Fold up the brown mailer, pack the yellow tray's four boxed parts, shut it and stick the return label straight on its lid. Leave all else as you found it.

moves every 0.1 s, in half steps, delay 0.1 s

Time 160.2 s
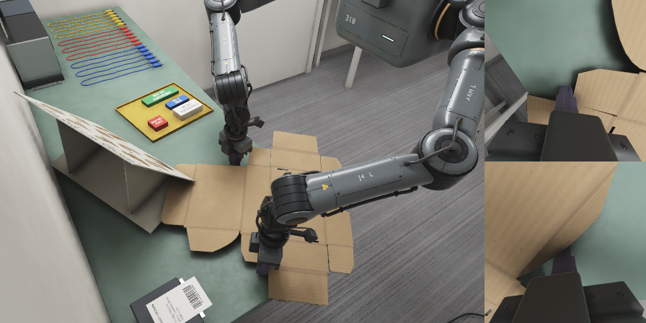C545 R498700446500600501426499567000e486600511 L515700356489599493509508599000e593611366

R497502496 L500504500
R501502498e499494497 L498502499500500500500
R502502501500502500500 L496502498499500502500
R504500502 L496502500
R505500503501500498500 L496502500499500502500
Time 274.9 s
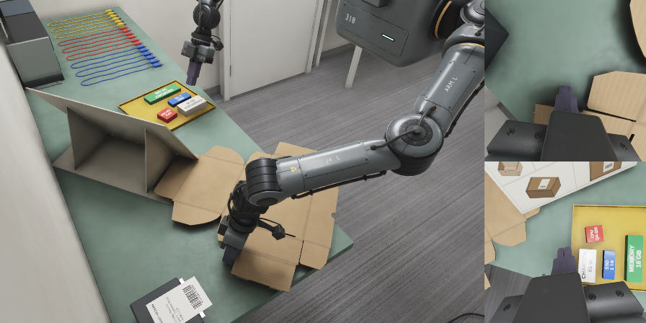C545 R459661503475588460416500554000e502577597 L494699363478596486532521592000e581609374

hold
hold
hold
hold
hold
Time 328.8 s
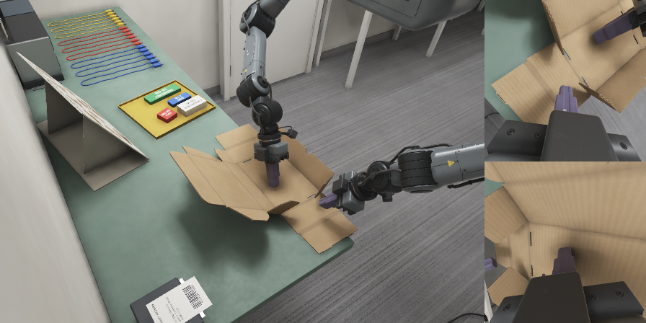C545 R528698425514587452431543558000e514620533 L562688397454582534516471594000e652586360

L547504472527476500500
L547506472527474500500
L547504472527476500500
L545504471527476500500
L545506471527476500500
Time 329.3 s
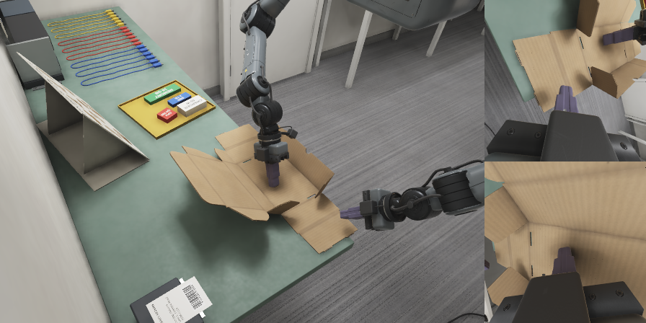C545 R528698425514587452431543558000e514620533 L573689390446573541497449586000e662580361

L544508472529476500500
L542514473529476500500
L537522478527476500500
L528534483527476500500
L521548488528474498500
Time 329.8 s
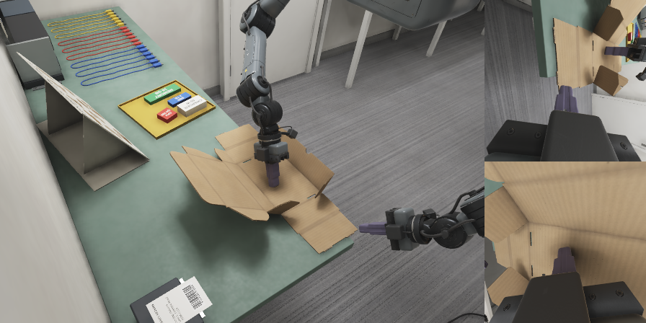C545 R528698425514587452431543558000e514620533 L584694383435561546479429567000e665582363

L512562497528474498500
L501568507525478499500
L472550535515486501500e475558524
L449522555506492501500
L459490544
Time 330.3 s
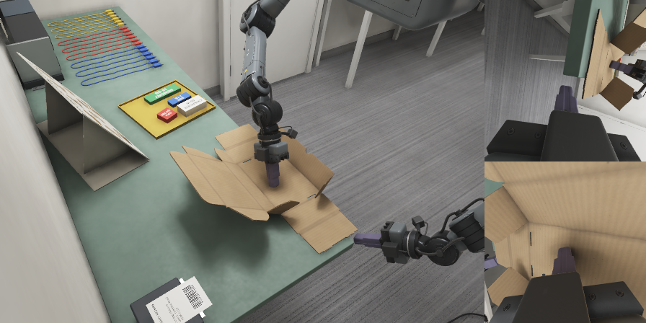C545 R528698425514587452431544558000e514621533 L579707389428553545470418548000e660598370

L484466524
L495456511
L493452510
L486440511502502501500
L480428510504502502500
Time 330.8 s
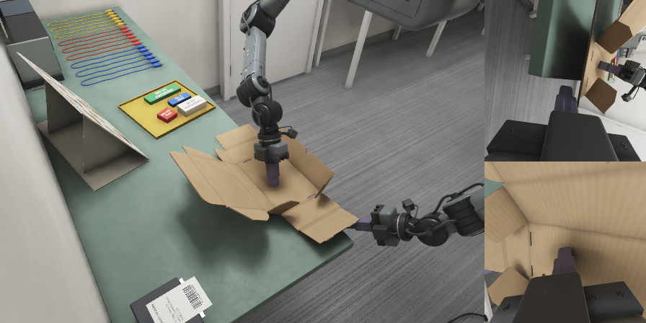C545 R528698425514587452431544558000e514621533 L574693394428553545470417548000e664590367

L472426513499504497500
L467430522495506491500
L461438530493506488500
L459446540489508486500
L457456548490510484500
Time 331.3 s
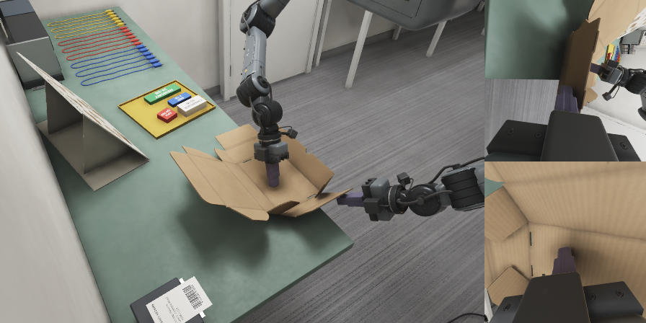C545 R528698425514587452431543558000e514621533 L564676402437563545464424555000e664580362

L456466554490510484500
L457476562490510484500
L465478559492510485500e453526495
L498456523495516493500e482484487
L529430490497524501500
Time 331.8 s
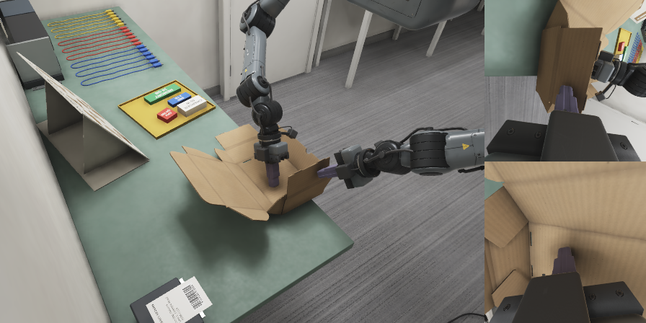C545 R528698425514587452431544558000e514620533 L557665412450573547464433565000e656583360

L519430489496530503500
R504512506 L481446511496534503500
R504486506 L452480530491536505500
R499458511 L440514542484534506500
R473462534493502501500 L433538552480530506500
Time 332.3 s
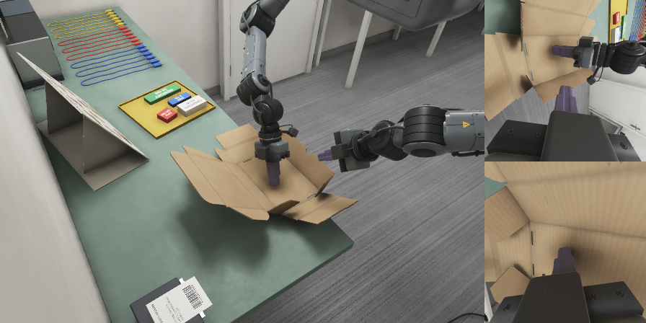C545 R528694426514587453431543559000e513620534 L550658416462575554487438578000e645585358

R445484560484502501500e482480589 L428552552478528505500
R436498578479502501500e486474604 L434564555476526504500
R435498575479502501500 L442572552475522501500
R439500573479502501500 L454580545475518497500
R437498572478502500500 L465588541476516495500e414538545
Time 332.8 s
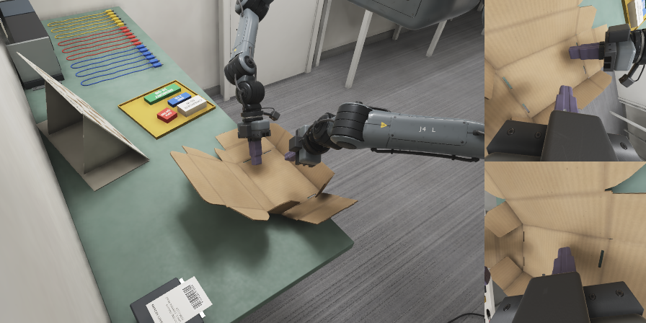C545 R510692447512576436432553551000e509614559 L532678431474587542509459591000e617600366

R436498573479502501500 L470592539476514495500e421534549
R432500572481502502500 L474590536478512496500e430532553
R429502566487502500500 L483568521486508498500
R420502555491500500500 L495546506
R415506539 L500534496498500499500
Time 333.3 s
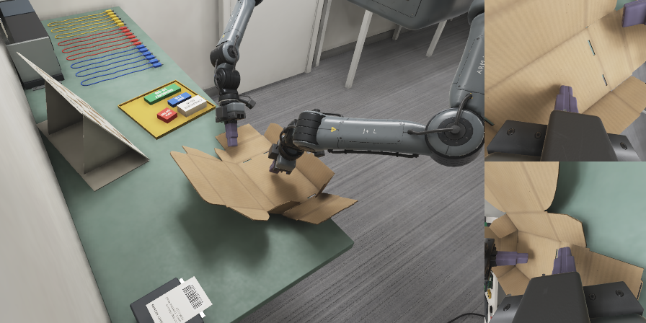C545 R489692464511567427432559544000e509606574 L527697437479592532515471594000e602607377

R412508522 L503530493
R419508483 L502518496
R436508443
R477510418e481518424 L502516496
R511510421e493518441
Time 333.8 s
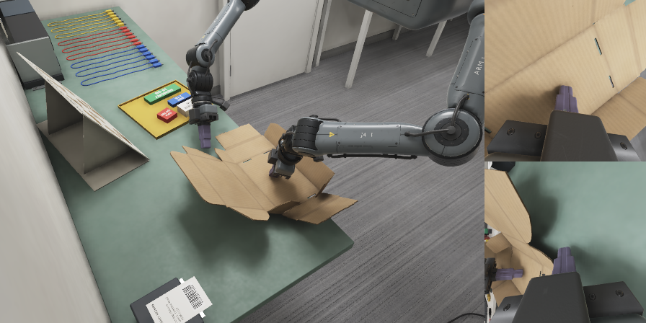C545 R474694455511567426432559544000e503607559 L528698437480592532516470594000e602608378

R518506453500502500500e501512470
R507502486
hold
R502500501
R505498503
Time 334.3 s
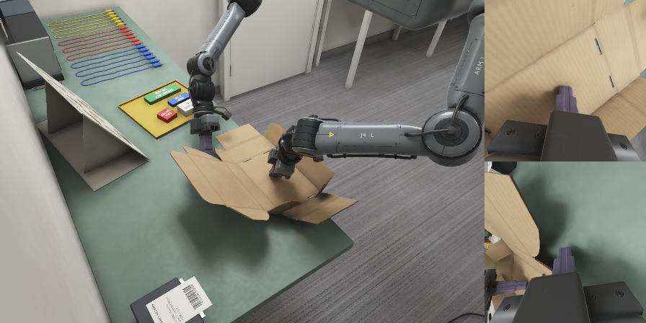C545 R476695449511567426433559544000e503609555 L528698437480592533516470594000e601608378

R521488512
R539478525
R549474528
R559478526
R564480511
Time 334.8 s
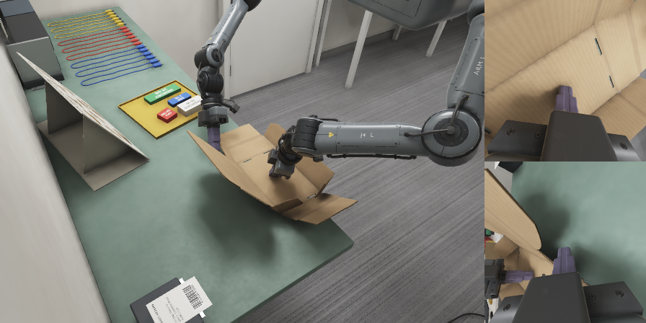C545 R485689454510567426433559544000e506607567 L527698437480592533516470594000e601608378

R560478491
R556486480
R559500475
R553510463
R541512456
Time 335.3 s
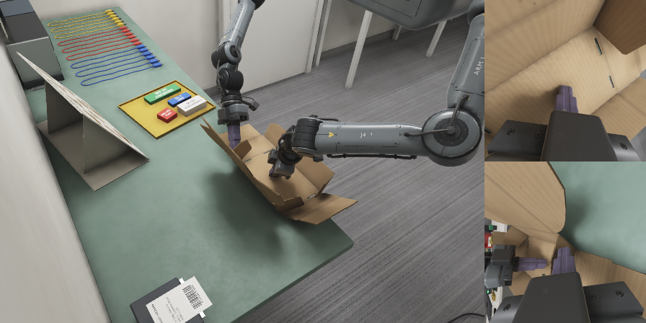C545 R500687449510567426433559544000e510610568 L527698437480592532516470594000e601608378

R532510447e502520459
R523504451
R497490501
R478484560
R488490590
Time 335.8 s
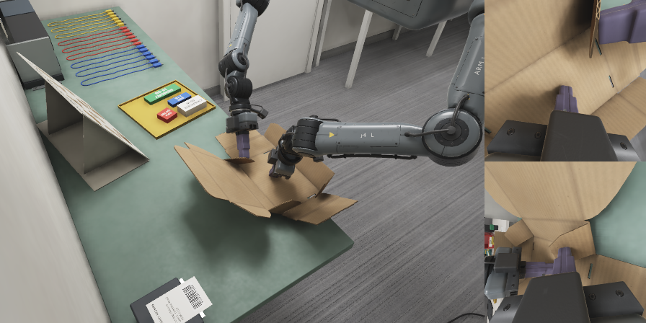C545 R503686447510567426433559544000e510611567 L527698437480592533516470594000e601608378

R515502589
R534510587
R534510585501498503500
R529508574505490509500
R522506560510480516500
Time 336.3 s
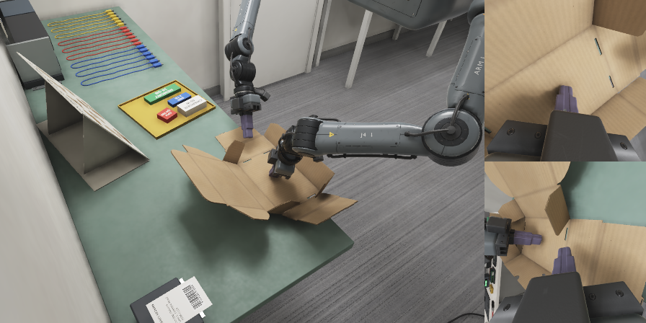C545 R510688471511569428429556543000e514602585 L527698437480592532516470594000e601608378

R518504555512476521500
R518504555512476521500
R522506555512476521500
R526506552514476522500
R537508549514476522500
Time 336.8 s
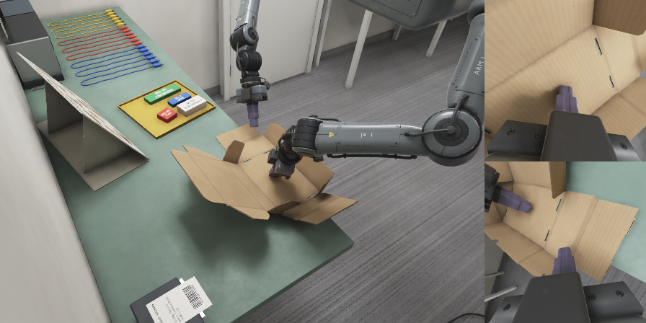C545 R516689487510580440410533528000e513593592 L527698437480592532516470594000e601608378

R549510541513476519500e500484513
R560512536513476519500
R564514524512476521500
R566516492508482515500
R555512455505490509500
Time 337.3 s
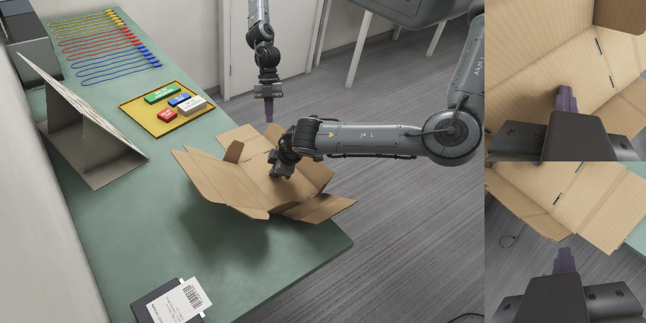C545 R531692493507586450402515512000e515594594 L527698437480592532516470594000e601608378

R511496445503496504500
R468484451
R446482456
R450484452500500500500
R467488444
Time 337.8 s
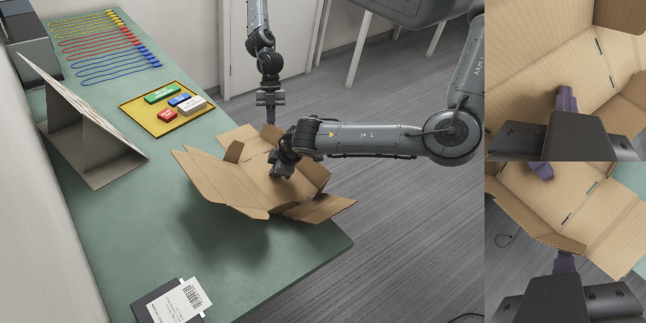C545 R526690479507587451401514510000e512601584 L527698437480592532516470594000e601608378

R487488440
R515492441
R537492442e500532453
R545492444e501530452
R534490452
